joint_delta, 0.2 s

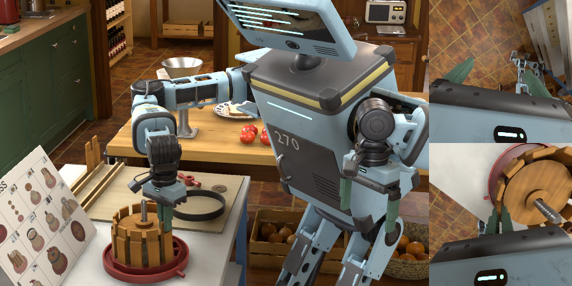R joints 111 23 -95 94 -93 84 57, 499 -73 137, 0 1 -100, 24 -97 -1, 7. L joints 134 90 -85 130 -72 110 -137, 306 411 310, -1 0 -100, 0 -100 0, 110. Torso joints 439. Base. Camera 1270 1205 944, -55 -75 -37, -81 59 0

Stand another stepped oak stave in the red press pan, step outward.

R489498494497489491500493 B500500500
